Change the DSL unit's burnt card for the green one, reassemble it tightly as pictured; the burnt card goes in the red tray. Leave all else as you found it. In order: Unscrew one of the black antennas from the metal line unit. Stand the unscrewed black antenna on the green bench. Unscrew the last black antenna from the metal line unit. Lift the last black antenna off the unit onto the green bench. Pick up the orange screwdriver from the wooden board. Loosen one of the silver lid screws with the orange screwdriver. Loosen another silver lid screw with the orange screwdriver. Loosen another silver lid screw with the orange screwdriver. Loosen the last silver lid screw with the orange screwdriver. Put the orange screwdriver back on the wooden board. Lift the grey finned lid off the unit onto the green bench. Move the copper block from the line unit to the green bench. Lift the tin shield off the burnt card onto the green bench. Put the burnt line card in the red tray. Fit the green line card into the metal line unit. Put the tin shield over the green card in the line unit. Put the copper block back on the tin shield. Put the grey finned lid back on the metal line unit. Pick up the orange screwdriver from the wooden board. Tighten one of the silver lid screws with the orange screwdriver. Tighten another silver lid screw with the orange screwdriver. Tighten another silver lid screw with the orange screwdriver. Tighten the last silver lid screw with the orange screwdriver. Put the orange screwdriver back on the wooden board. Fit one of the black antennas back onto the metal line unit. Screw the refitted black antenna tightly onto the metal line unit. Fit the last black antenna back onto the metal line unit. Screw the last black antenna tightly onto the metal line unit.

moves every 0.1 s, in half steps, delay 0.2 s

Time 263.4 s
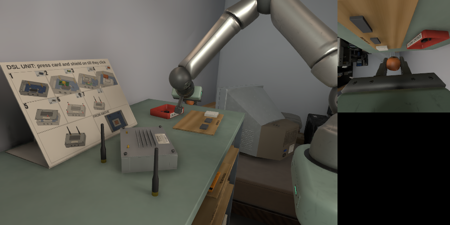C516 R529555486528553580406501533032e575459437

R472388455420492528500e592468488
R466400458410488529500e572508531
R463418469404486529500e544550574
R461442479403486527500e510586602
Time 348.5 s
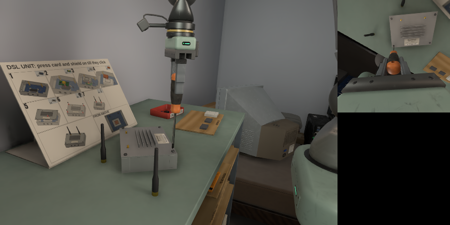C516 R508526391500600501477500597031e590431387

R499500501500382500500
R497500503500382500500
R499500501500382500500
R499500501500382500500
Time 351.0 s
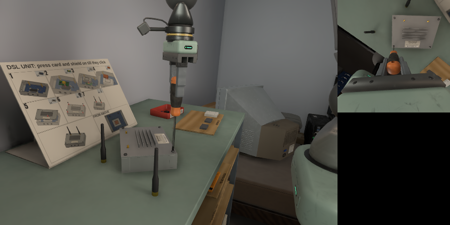C516 R508529391501600500477500597031e589431388

R499506499500616500500
R499506499501616501500
R499506499501616501500
R499506501500614500500
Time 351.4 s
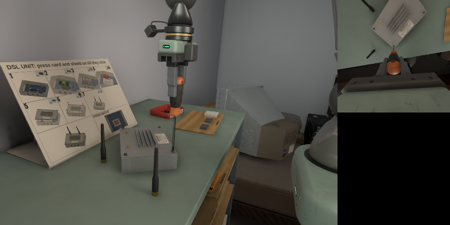C516 R507529391501600500560500580031e589431386

R499506501500614500500
R499506501500616500500
R499506501500616500500
R499506501500616500500
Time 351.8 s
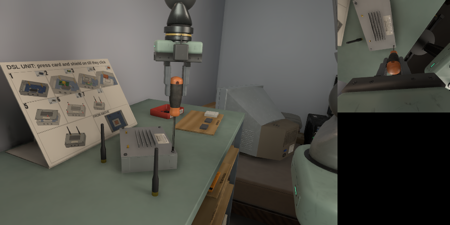C516 R507529391500600499599500517031e588431384

R499504501500614500500
R499500501500602500500
R500492500500534500500
R501484499501456501500
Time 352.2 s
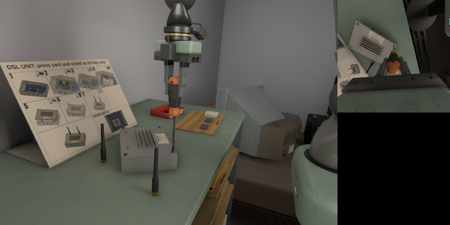C516 R506529391500600499569499428031e588431383

R501486499500410500500
R501496499500392500500
R500500500500384500500e501500513
R503500500500382500500
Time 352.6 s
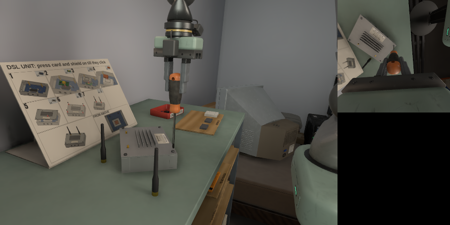C516 R507526391500600500590500457031e589431383

R501500501500382500500
R501500499500382500500
R503500500500384500500
R503500500500384500500
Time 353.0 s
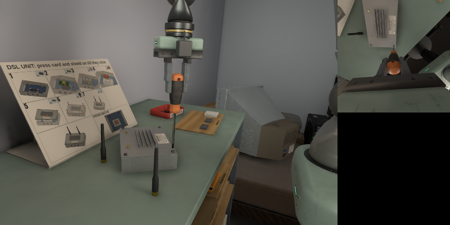C516 R507526391500600500590500544031e590431385

R501500501500382500500
R501500501501382499500
R500502503501382499500
R500500503500382500500
